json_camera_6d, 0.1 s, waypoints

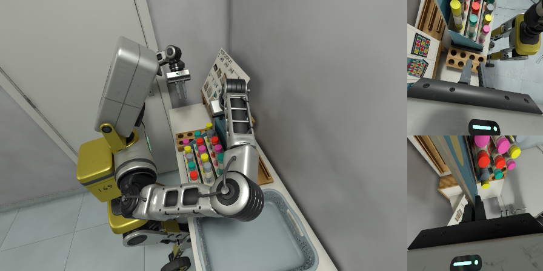R 74 -75 708, -6 25 97, -97 23 -11, 4. L -104 -196 906, 19 96 19, -97 22 -11, 16. Base. Camera 791, -8 -71 -70
{"right": {"position": [0.074, -0.075, 0.708], "rotation": [0.246, 0.942, -0.229, -0.968, 0.225, -0.114], "gripper": 0.004}, "left": {"position": [-0.104, -0.196, 0.906], "rotation": [0.146, 0.160, -0.976, -0.970, 0.215, -0.110], "gripper": 0.016}, "base": [0.000, 0.000, 0.000]}

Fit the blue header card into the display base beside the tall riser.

{"right": {"position": [0.075, -0.060, 0.723], "rotation": [0.252, 0.939, -0.234, -0.966, 0.230, -0.118], "gripper": 0.000}, "left": {"position": [-0.104, -0.196, 0.906], "rotation": [0.154, 0.153, -0.976, -0.968, 0.222, -0.118], "gripper": 0.016}, "base": [0.000, 0.000, 0.000]}
